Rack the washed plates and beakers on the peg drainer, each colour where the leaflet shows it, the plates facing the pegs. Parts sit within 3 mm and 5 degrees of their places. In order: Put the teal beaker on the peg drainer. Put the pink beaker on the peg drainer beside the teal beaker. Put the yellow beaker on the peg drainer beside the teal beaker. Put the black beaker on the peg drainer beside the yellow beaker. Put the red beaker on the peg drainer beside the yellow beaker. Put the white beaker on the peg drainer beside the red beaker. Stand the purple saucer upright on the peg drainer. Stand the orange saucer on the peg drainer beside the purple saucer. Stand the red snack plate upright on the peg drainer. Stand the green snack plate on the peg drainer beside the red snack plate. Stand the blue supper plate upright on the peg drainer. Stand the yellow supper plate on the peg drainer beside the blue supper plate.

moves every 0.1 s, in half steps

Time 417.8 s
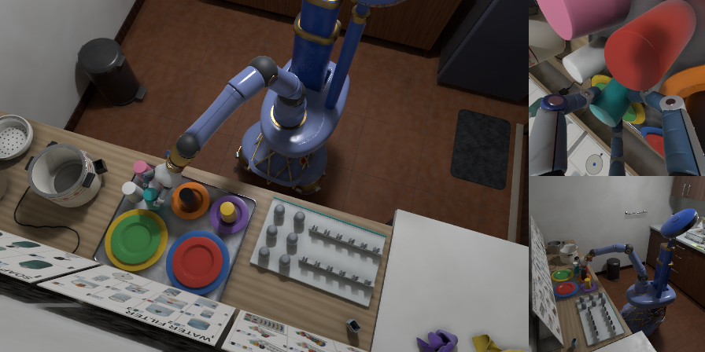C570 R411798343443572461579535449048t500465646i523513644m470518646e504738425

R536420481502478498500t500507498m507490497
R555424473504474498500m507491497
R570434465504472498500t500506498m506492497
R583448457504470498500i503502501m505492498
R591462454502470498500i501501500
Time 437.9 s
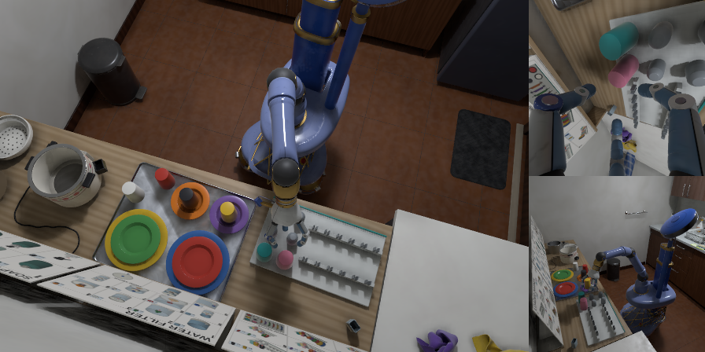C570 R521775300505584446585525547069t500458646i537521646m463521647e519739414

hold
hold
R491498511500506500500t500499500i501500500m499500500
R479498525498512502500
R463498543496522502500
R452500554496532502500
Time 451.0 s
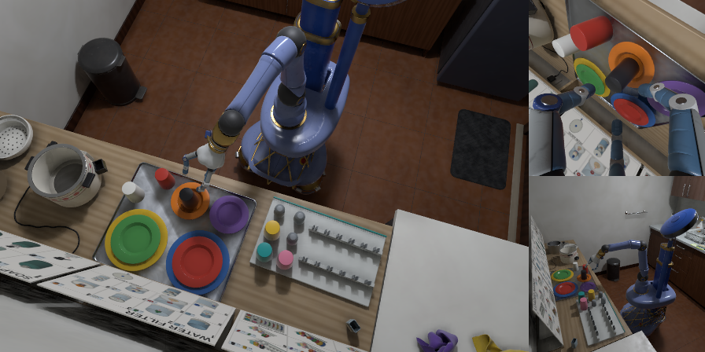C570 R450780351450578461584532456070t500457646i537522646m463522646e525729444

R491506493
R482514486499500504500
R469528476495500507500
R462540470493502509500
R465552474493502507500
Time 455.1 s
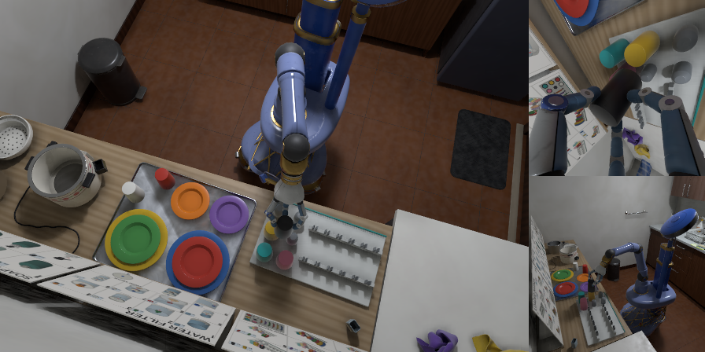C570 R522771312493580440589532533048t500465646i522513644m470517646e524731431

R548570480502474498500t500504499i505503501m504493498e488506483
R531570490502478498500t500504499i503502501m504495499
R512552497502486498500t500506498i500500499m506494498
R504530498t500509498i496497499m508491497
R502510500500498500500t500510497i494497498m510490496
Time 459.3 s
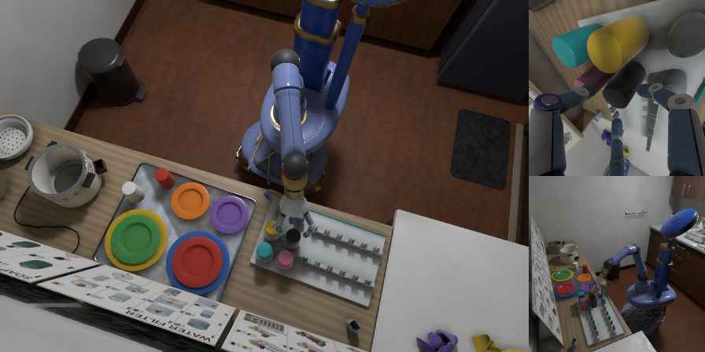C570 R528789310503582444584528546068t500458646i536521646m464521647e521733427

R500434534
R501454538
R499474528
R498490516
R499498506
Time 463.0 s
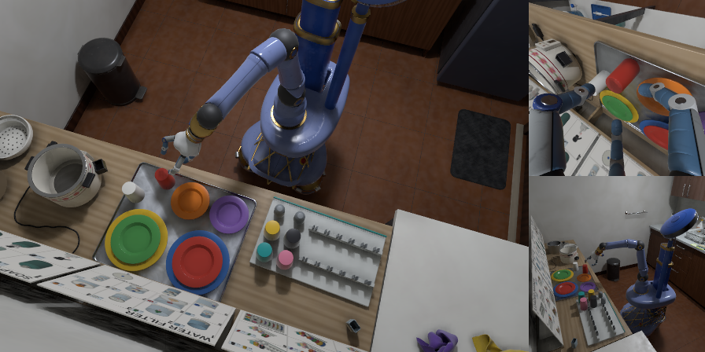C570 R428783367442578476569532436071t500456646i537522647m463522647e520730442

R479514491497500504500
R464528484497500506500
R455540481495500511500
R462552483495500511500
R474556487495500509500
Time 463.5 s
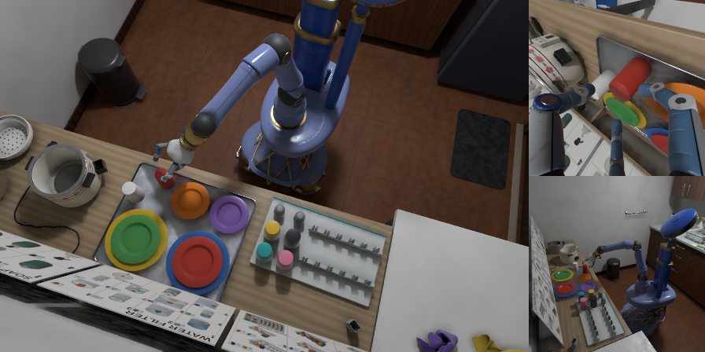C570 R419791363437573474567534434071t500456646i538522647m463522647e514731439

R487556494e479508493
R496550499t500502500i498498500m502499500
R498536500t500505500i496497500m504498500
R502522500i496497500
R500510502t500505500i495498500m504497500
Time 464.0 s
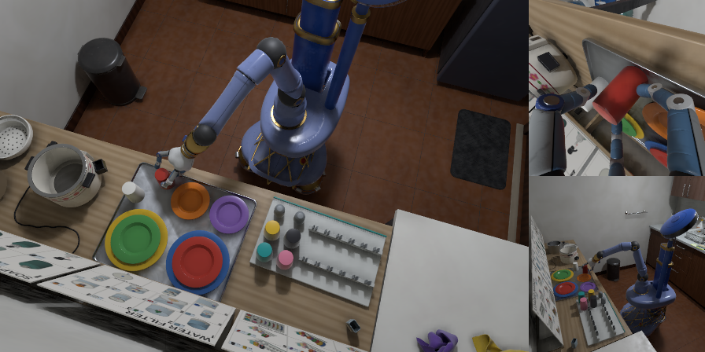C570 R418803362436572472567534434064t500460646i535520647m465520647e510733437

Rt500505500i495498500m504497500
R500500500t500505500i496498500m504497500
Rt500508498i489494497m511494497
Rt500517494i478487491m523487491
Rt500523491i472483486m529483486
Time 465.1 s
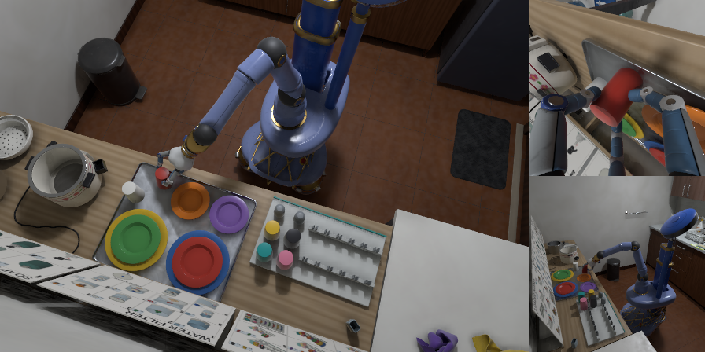C570 R418802362436572472567534434048t500465646i524514644m470517646e510733437

R502488498502498500500t500508498i499500501m509491497
R514472496502492500500t500507498i499500500m508491497
R529456492500486500500t500506498i501501500m506491497
R555450485502476498500t500505499i502502501m504491498
R574456481504470498500i503502501m504492498
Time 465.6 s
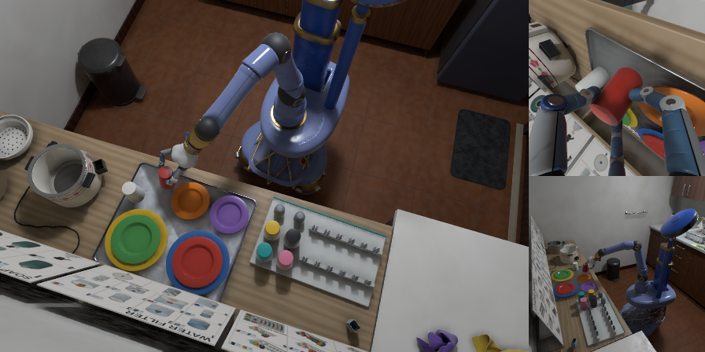C570 R424794360440573467573535442049t500465646i525515645m470517646e515731441

R590464477504466498500t500508498i502501500m506491497
R597470472503464496500i495497498m508493498
R601476471503462496500
R603480471503462496500t500509497m509491496
R605484471503462496500t500508498i499499500m508490497
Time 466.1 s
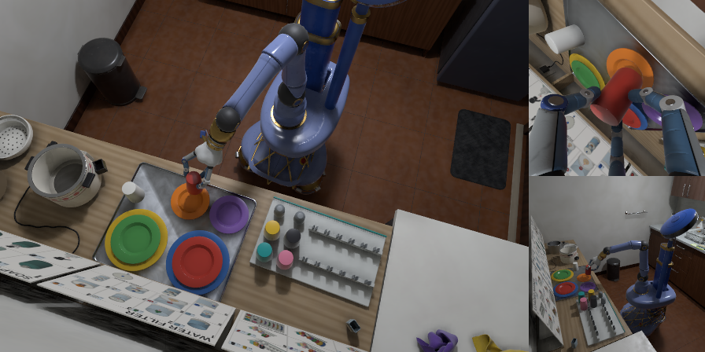C570 R451787353454575452589535469048t500465646i523514644m470518646e529728447

R603486469503464496500t500506498i501500500m506490497
R603488469505464495500i502501501m505491498
R603490471505462495500t500505499i503501501m504492498
R605492471503462496500t500508498i501500500m506492497
R605492471503462496500t500509498i496497498m509492497
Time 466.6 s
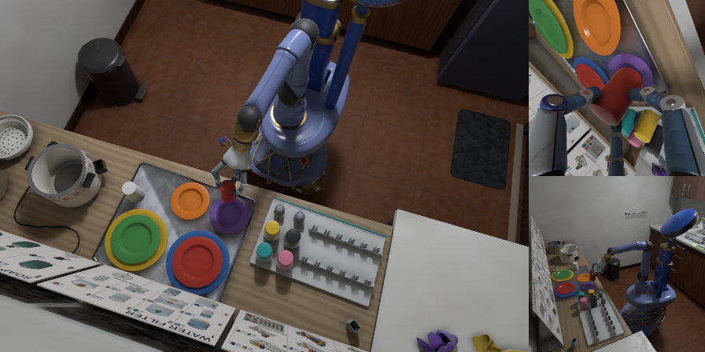C570 R479784345473578443594533502050t500465646i525514645m470517646e536728451

R603494469503462496500i494497498
R603494469503462496500i497498499m509491497
R605498469503462496500t500507498i499500500m507490497
R601500471504464498500i502501501m506491498
R588502475504470498500t500506499i503502501m505492498
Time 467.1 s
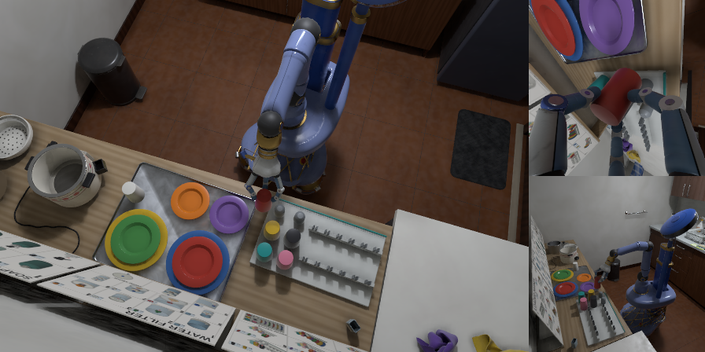C570 R507783337495580441589531534048t500465646i523513644m470517646e537728451

R570504479503474496500t500505499i503501501m505493498
R543506487502484498500i499500500m505494498
R519502494500492498500
Rt500506498m506494498
R502500500i502500500m505493498
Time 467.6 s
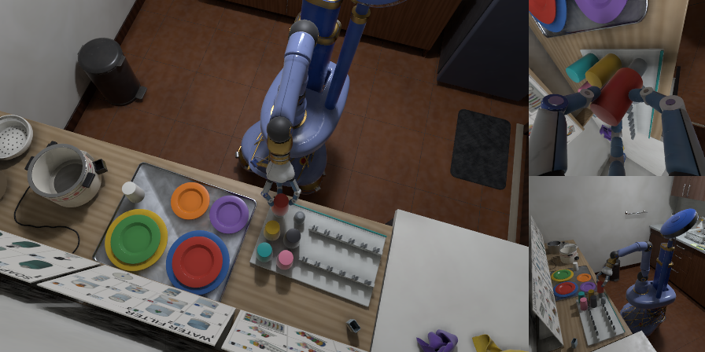C570 R518784334504581442584529546049t500465646i524514645m470517646e535728450

Rt500505498m505494498
R500500500
Rt500507498i497498499m508492497
Rt500510498i492496498m511490496
Rt500512497i490495497m513488495
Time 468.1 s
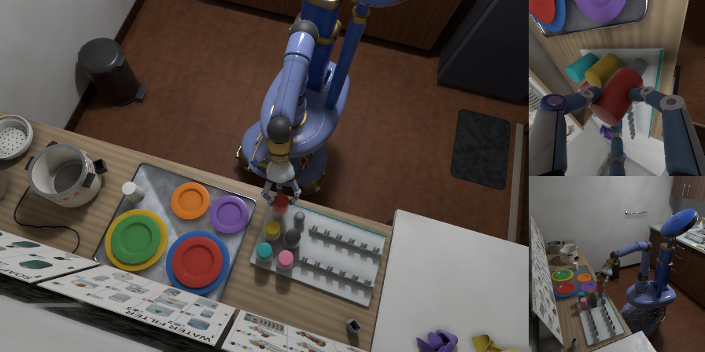C570 R518784334504581442584529546048t500465646i524513645m470517646e535728450

Ri494497498m512488495
R500500500t500507498i501500500m507490497
R500508500t500505499i505503501m504492498
R498520500498500500500t500503499i507503502m503494499
R498536500498500498500m502495499
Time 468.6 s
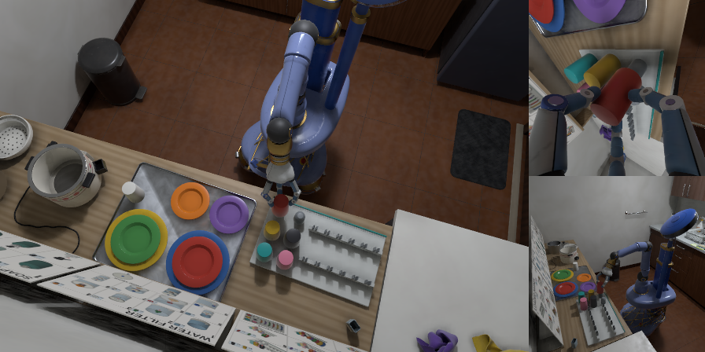C570 R518785334504581442584529546048t500465646i523514644m470517646e535728449

R498550500498500498500t500506498i499499499m506494498
R500556500t500509498i494497498m509492497
R500552500t500511497i490495496m512490495
R500538500t500511497m512489495
R500522502t500509498i497498499m510489496
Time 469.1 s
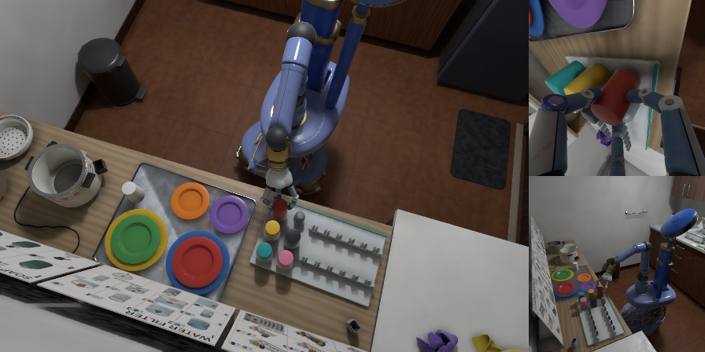C570 R517799334504581441584529545046t500466646i522512643m471518646e534728448

R500508502t500507498i500500501m507490497
R500506500t500507498i502501501m507491497
Rt500507499i503502502m506492498
Rt500507498i503501501m506493498
Rt500509497i500499500m508493497
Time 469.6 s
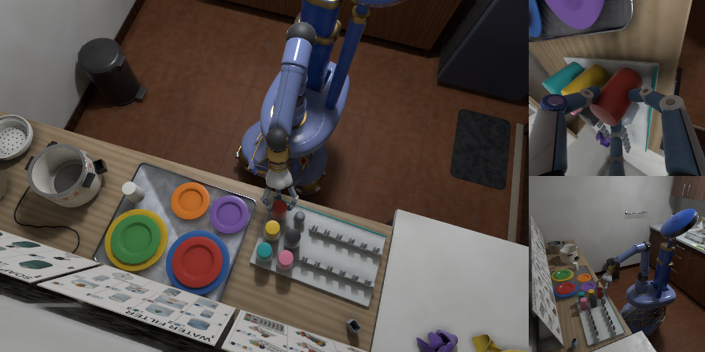C570 R517800334504580441584529545049t500465646i524514645m469516646e533728448

Rt500508498
Rt500506499i499499500m506494499
Rt500502500i500499500m502498500
Rt500499500i501500500m499500500
Rt500499500i502501500m499500500
Rt500498500i502502500m498501500
Rt500498500i503502500m498501500
Rt500498500
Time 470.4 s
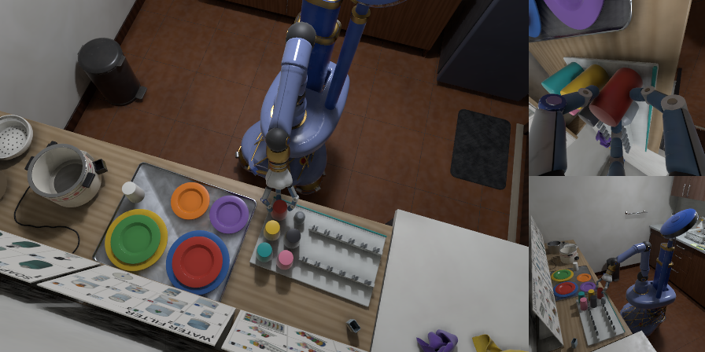C570 R517800334504581441584529545055t500462646i527515645m467518647e533728447

Ri503502501
R500498500t500499500i506504501m499501500
R500494500t500497500i508505501m497502500
R500484500t500497500i507504501
R500466500t500497500i505503501m498502500
R500446502
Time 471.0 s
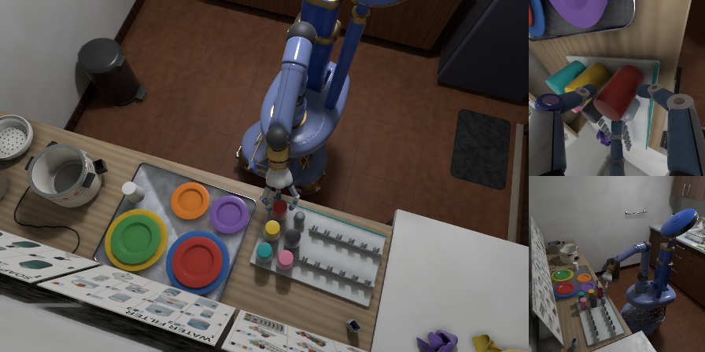C570 R518798334504581441584529545066t500459646i535520646m464520646e534728448

R499430512m499501500
R499422522
R498434532e533500526
R498454536
R500474530
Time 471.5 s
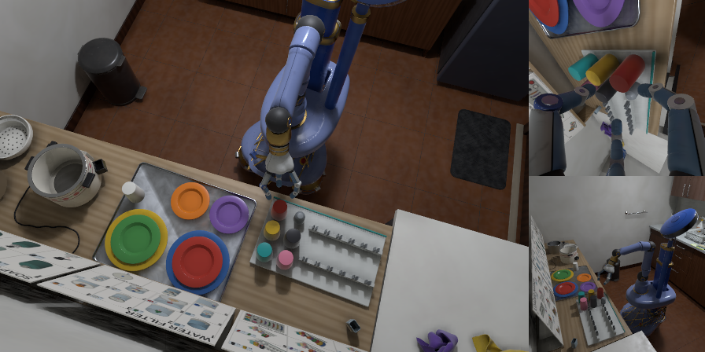C570 R517780340504580441584529545069t500458646i536521647m463521646e541728455

R500488516
R499498506
hold
hold
hold
hold
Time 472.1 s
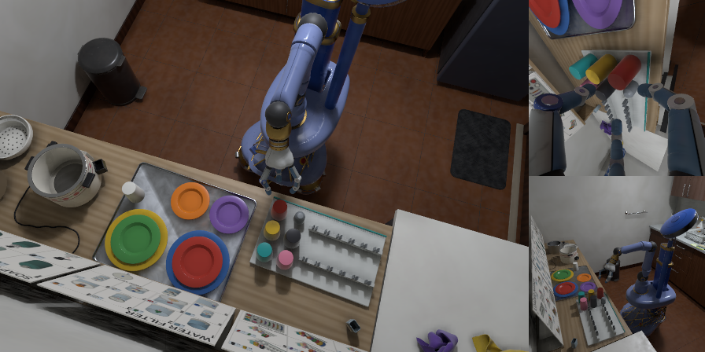C570 R517778343504581441584529545069t500458646i536521647m463521646e543728456

R484498502500502500500t500499500i501501500m499501500
R464498504500508500500
R438498508498514500500
R417498512498518500500i501500500
R399498515500522500500
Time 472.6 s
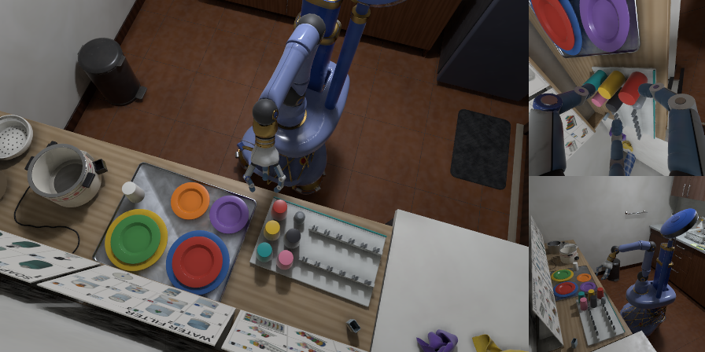C570 R502778345498580440589529536070t500457646i537522647m463522646e541728455

R393500513500524500500
R391502514498524502500
R393502515498524502500
R391502516498524502500
R391504516498524502500
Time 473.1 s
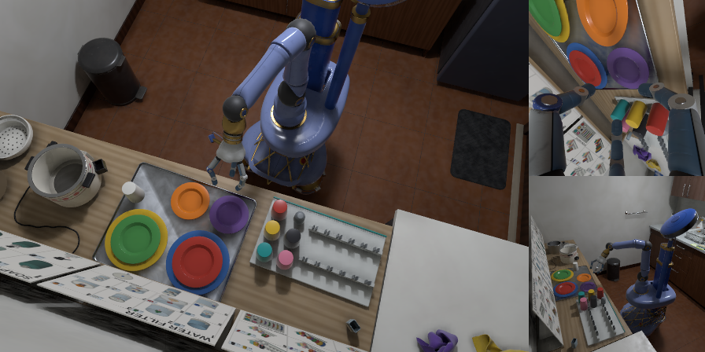C570 R472778349485579441594530515071t500457646i538521647m463522646e533728450

R391504516498526502500
R393502513498526502500
R391504514500524502500
R393504513500524502500
R393504513498524502500
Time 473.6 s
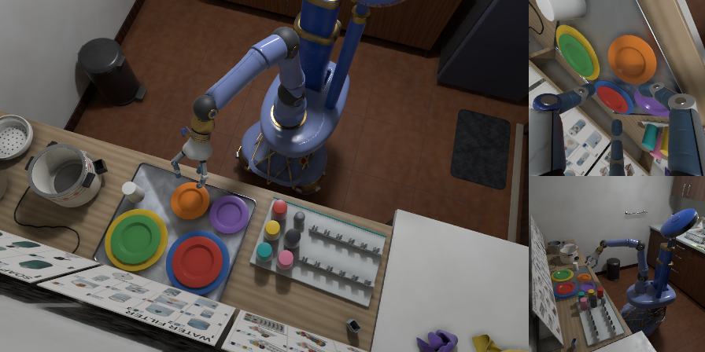C570 R442779353472579446595530494071t500457646i538521647m463522646e521729444

R393504515498524502500
R391506516498524502500
R391506514498526502500
R391506514498526502500e437526478
R395508513498524502500
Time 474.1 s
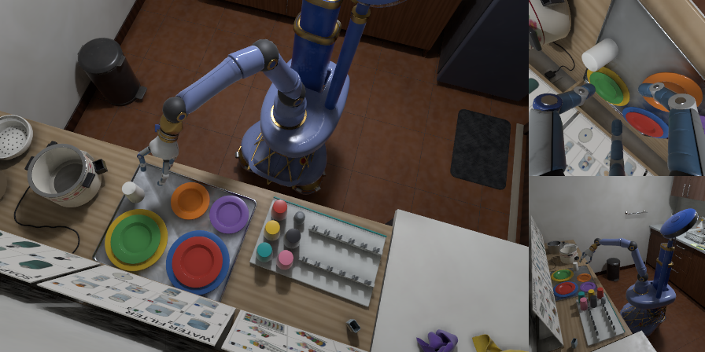C570 R416781356461579452592530475071t500457646i538521647m463522646e504734436

R409508511498520502500
R430506507498516502500
R456504503498510502500
R478502501498506502500
hold
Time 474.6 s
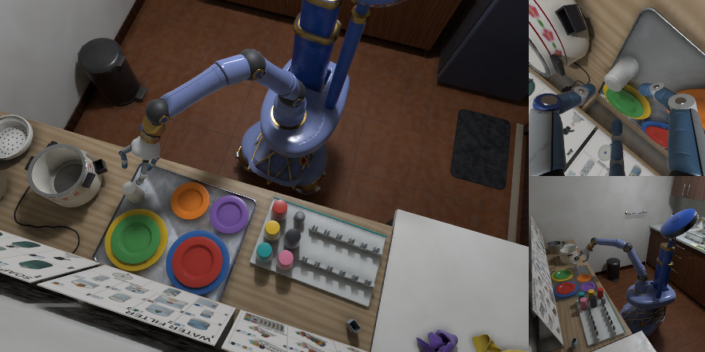C570 R399783358455578457588531463071t500457646i538521647m463522646e494740432

hold
hold
hold
hold
R491506495498500502500
R482516486499500504500
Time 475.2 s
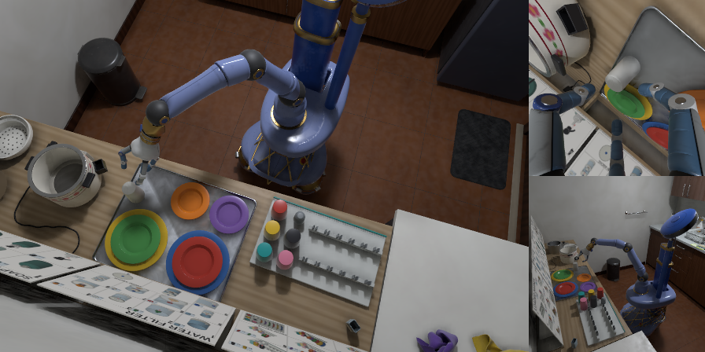C570 R398783358454577456587531463071t500457646i538521647m463522646e494740432

R471528475497500506500
R464540468493500509500
R466550472493500509500
R475558481495500507500
R489556489
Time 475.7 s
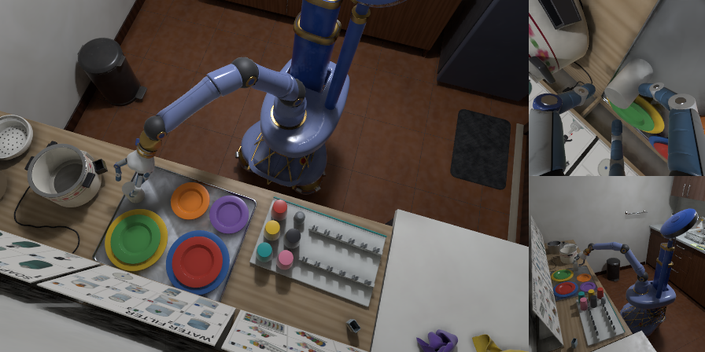C570 R390796351449572453585535461071t500457646i538522647m463522646e488745428

R496550499t500502500i497499500m502499500
R500536500t500505500i495498500m504497500
R500522500
R502510500t500505500i496497500m504497500
Rt500505500i496497500m504498500
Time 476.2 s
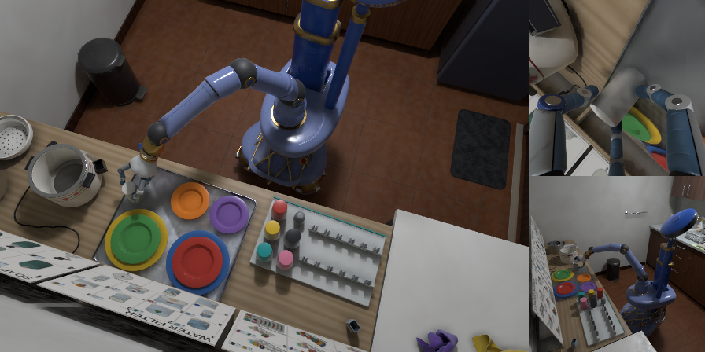C570 R390803351449572453585535461060t500462646i533519647m467519646e487746428

Rm504498500
Rt500508498i489494497m511494497
R500500500t500517495i478487491m522487492
Rt500524491i471483485m530483485
Rt500520493i478488490m525485489
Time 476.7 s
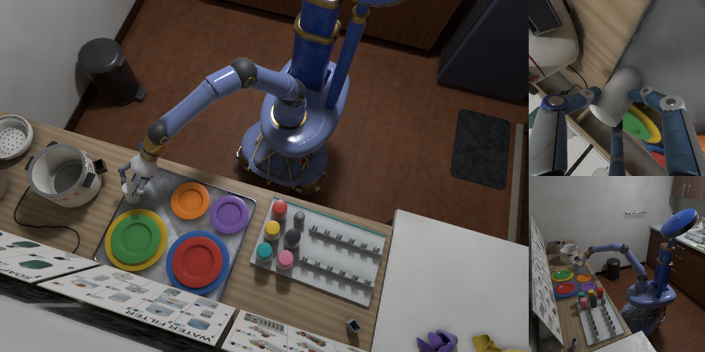C570 R390802351449572453585535461046t500466646i522512643m471518646e487746428

Rt500516495i488494496m520487492
Rt500512497i498500501m514488495
Rt500509497i502502502m509489496
R498504498t500506498i506505503m505491498
R500498498t500504499i508505503m503492499
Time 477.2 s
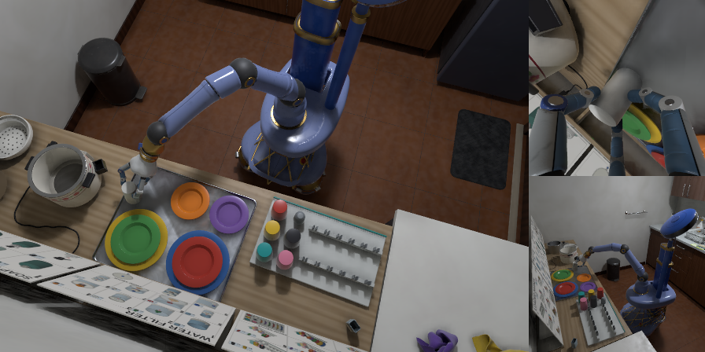C570 R390802351449572453585535461049t500465646i524514645m470517646e487746428

R508486499t500504499m502493499
R526468497500496500500t500507498i497498499m506493498
R548456494502492500500t500510497i491495496m510491496
R571450489502486500500t500511497i489493496m512490496
R589452485502484500500i493496497m511489496
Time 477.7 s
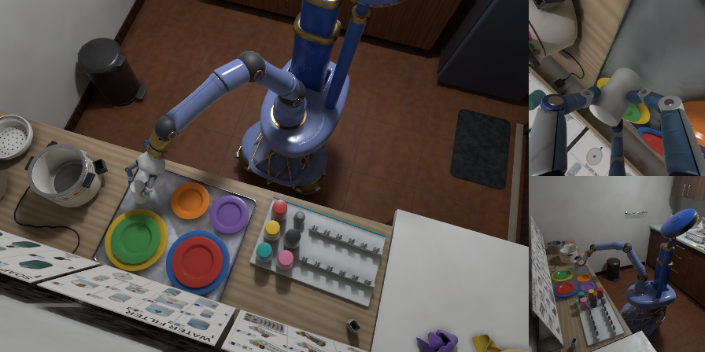C570 R402793349452572450588536468045t500465646i520512643m471518646e494741431

R599454486504482498500t500509498i499500500m508489496
R603456483504482498500t500507498i504502501m506490497
R605458483504482498500t500505499i506503502m504491498
R605460483504482498500t500504499i507504502m503492498
R605462483504482498500i501501501m504494499
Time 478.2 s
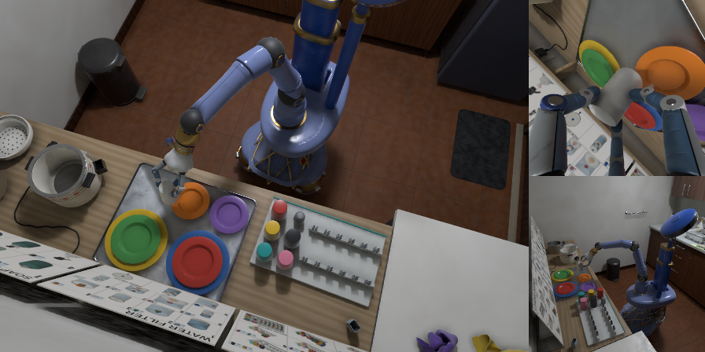C570 R430782344461574445592536483051t500464646i525515645m470517646e509733437

R605462483504482498500t500509498i496498499m507492498
R607464483504480498500t500512497i491495497m511490496
R607466483504480498500m511489496
R609468482503482496500t500508497i498499499m509489496
R609468482503482496500t500505499i505503502m505491498
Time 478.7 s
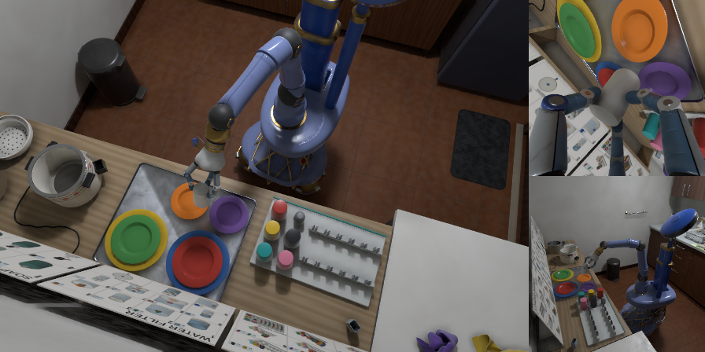C570 R459773340472576442594534499045t500465646i520512643m470518646e522729443

R609470482504482498500t500503499i508504503m503493499
R609474482502482498500t500503499i506503502m502495499
R608476480502480498500t500503499m502496499
R609478482504480498500t500506498i498499499m505495498
R609482482504482498500t500509498i494497498m509492497
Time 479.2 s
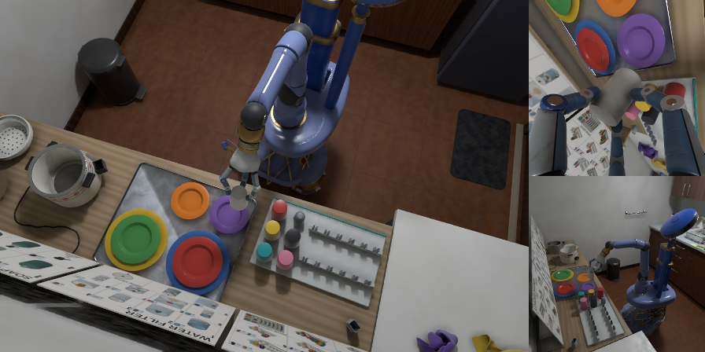C570 R489766335483578440593533516050t500465646i525514645m469518646e531728447

R609488482504482498500t500511497i492495497m511490496
R609494482504482498500i493496497
R608500480502482498500t500511498i496498499m511488496
R607512483502482498500t500508498i501501501m508489497
R603526483504482498500t500507499i504503502m506490498
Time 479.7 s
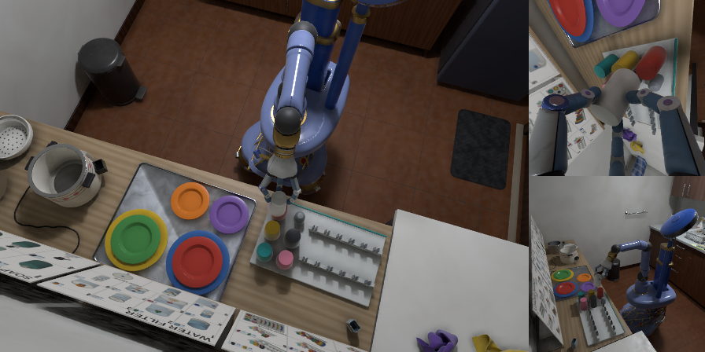C570 R518767331493580440589532532046t500466646i520512644m470518646e534728448

R593544484504482498500t500505499i506504503m504492499
R579560486502482498500t500504499i504502501m504494499
R555568491502484498500t500503499i503501501m503496499
R532562496502486498500i502501500
R514542498t500502499m502497499
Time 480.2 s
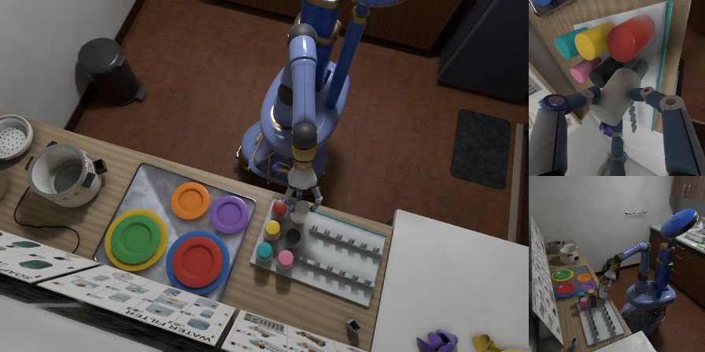C570 R534783328503581442584530545051t500465647i525515646m469519647e534728446

R506520499500496500500i502501500
R502506500t500504499i500499500m503496499
Rt500507499i496497499m507493498
Rt500510498i492495498m511491497
hold
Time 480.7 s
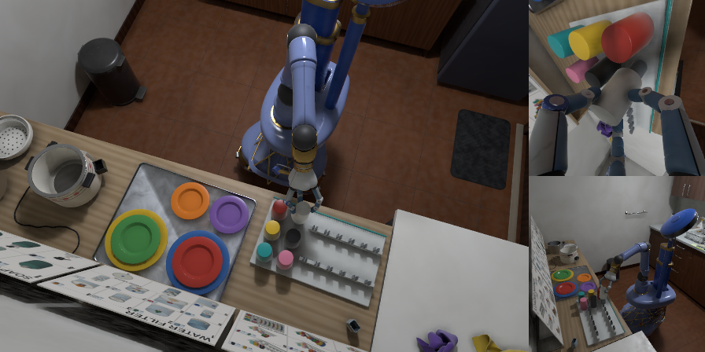C570 R535784328503581442584530546047t500466646i522512645m471519647e534728446

Rt500507498i498499499m507491497
Rt500505499i503502501m504491498
Rt500504499i505504501m502493498
Rt500503499i504503501m502494499
R500502500t500502499i504502501m501496499
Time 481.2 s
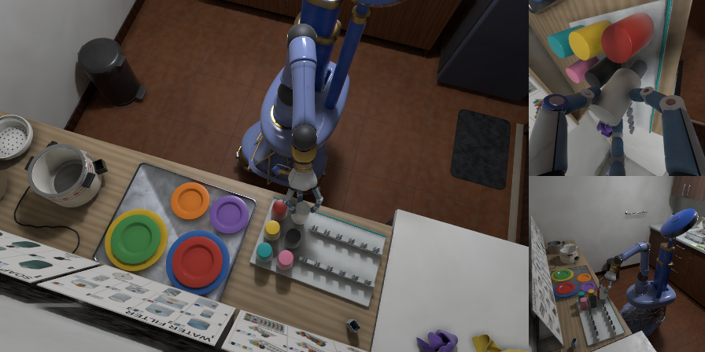C570 R535784328503581442584530546050t500465647i525515645m470519647e534728446

R500508500502500498500
R500518500506500497500i501501500m502496499
R500536498506500497500t500506499i497498499m506494498
R500552498506500497500t500508498i494497498m509492497
R500554500t500509498i493496498m510491497
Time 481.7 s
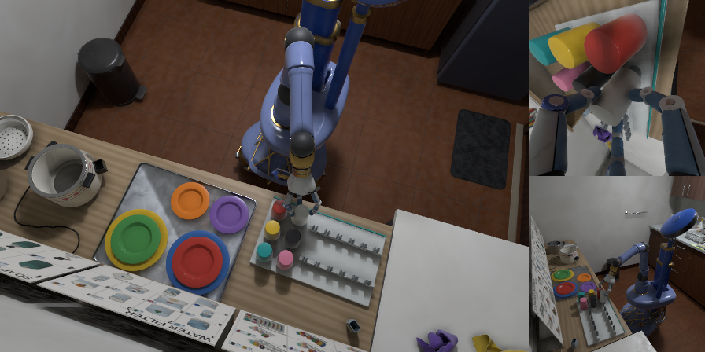C570 R535794328505584445585526547048t500465646i523513645m470519646e532728443

R500550502t500508498i496498499m508491498
R500534502t500506499i501500501m504492499
R500518500t500504499i504502501m502493499
Rt500503499m502494499
Ri504502501m502496499
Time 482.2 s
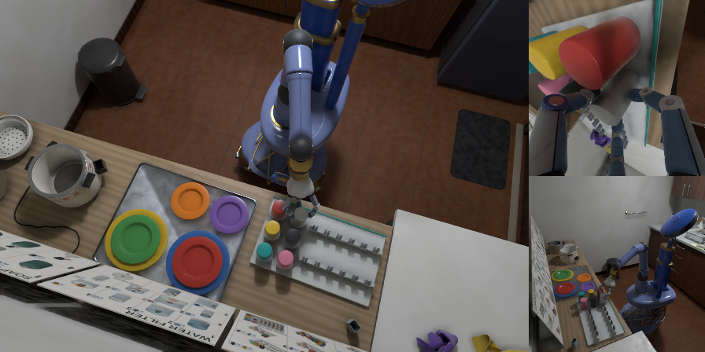C570 R535800328505583445585526547050t500465647i524514645m469518647e531729442

Rt500503499i503502501m502497499
hold
Rt500504499i499500500m504495499
Rt500506499i497498499m506494498
Rt500505499m505495498
Rt500502500i500499500m502498500
Rt500499500i503502501m499500500
Rt500498500m498501500
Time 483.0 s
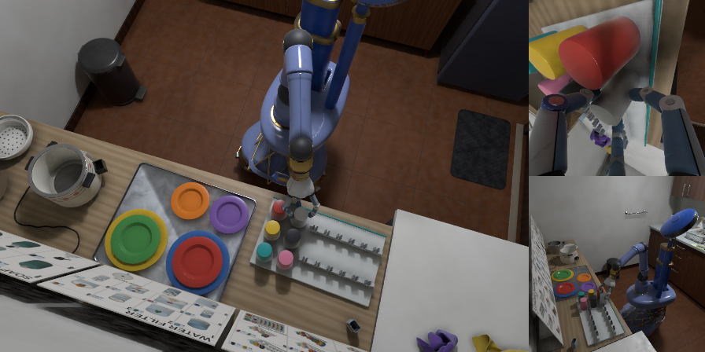C570 R535800328505584445585526547052t500464647i525514646m469519647e531729442

Rt500497500i504503501m498501500
Rt500497500i504502500m497501500
Ri503502500
Rt500499500i505503500m499500500
Rt500499500i505503500m499500500
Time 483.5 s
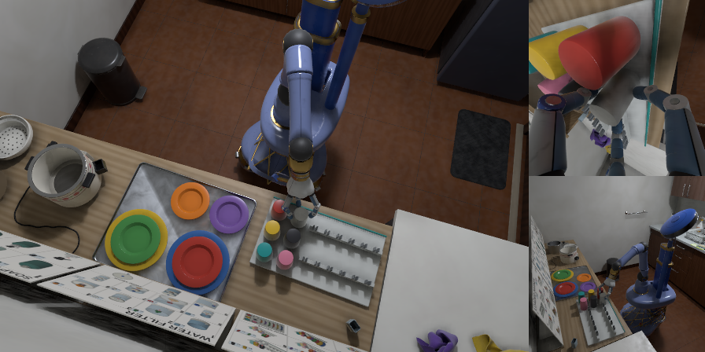C570 R535800328505584445585526547060t500461647i531518646m466520647e531729441

R500494500t500497500i507504500m497501500
R500486500
R498466500t500497500
R498446502
R499430510
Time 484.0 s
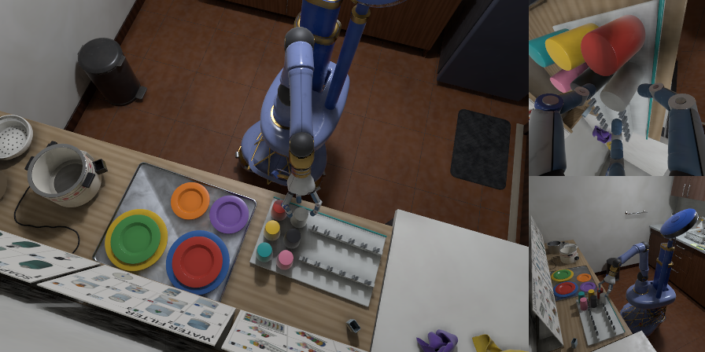C570 R535791328505583445585526547068t500458647i537521646m464521647e532728443

R500422520500500498500
R500434532
R499454538
R500474530
R498488516
